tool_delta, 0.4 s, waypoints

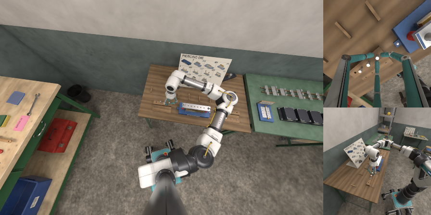R 66 882 402, 0 100 0, 19 0 -98, 23, tips 0 -18 199, 16 9 200, -15 9 200. Base. Camera 939, 0 93 37, 100 0 0

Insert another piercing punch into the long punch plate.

R500500500500500500486t500506501i493496500m507495500 B500500500
